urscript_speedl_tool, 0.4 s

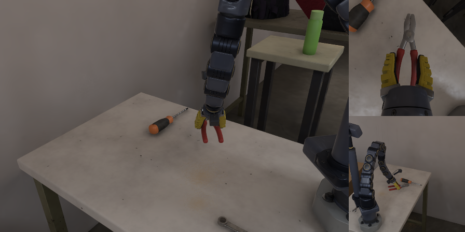R 94 444 725, 0 86 51, 100 -1 1, 44. Camera 526, -1 50 87, 100 1 0

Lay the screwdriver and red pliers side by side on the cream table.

speedl(in_tool([-0.034, -0.012, -0.010, 0.37, 0.01, -0.62]), a=5)
rq_move(154)
